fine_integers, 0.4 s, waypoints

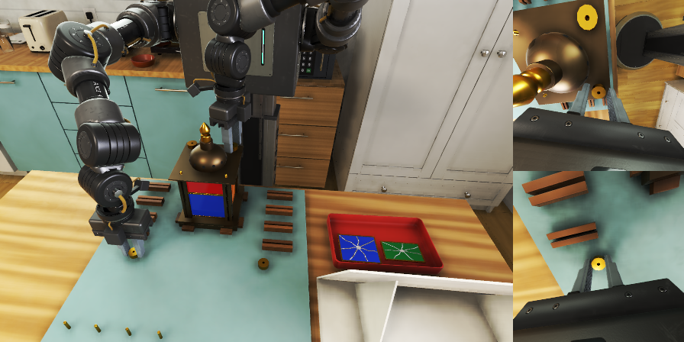R 640 -131 30, 0 0 -100, -10 100 0, 23. L 402 51 194, 0 1 -100, -96 26 0, 32. Base. Camera 1005 224 610, -77 -14 -63, -19 98 1
64047,-13086,2976,1554,-31367,21,2342,40204,5111,19362,-19049,24932,59,3223,0,0,0

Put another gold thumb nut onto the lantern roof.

64024,-13095,2909,1490,-31382,96,0,40221,5152,19385,-28116,13987,59,3223,-4,2,13
